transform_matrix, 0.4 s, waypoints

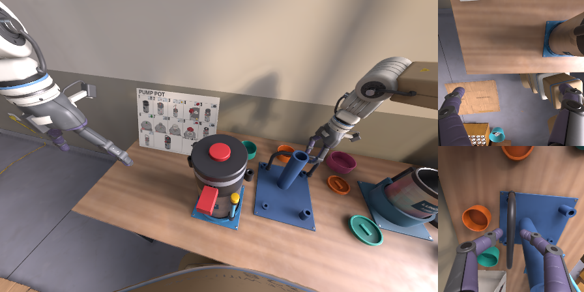R 465 -347 155, 3 13 -99, -98 21 0, 29, tips 0 -22 146, 0 23 146. L 317 290 329, 0 0 -100, -24 -97 0, 126, tips 0 89 137, 0 -88 138. Base. Camera 103 0 593, 68 1 -73, 1 -100 0
right matrix: -0.208 -0.978 0.028 0.465 -0.968 0.210 0.134 -0.347 -0.137 0.001 -0.991 0.155; gripper: 0.029; thumb: 0.000 -0.022 0.146; index: 0.000 0.023 0.146
left matrix: 0.972 -0.236 0.002 0.317 -0.236 -0.972 0.003 0.290 0.001 -0.004 -1.000 0.329; gripper: 0.126; thumb: 0.000 0.089 0.137; index: 0.000 -0.088 0.138
base: 0.000 0.000 0.000

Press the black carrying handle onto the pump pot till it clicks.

right matrix: -0.208 -0.978 0.027 0.466 -0.969 0.209 0.134 -0.347 -0.137 0.001 -0.991 0.155; gripper: 0.017; thumb: 0.000 -0.016 0.146; index: 0.000 0.017 0.146
left matrix: 0.971 -0.238 0.002 0.317 -0.238 -0.971 0.006 0.290 0.000 -0.006 -1.000 0.329
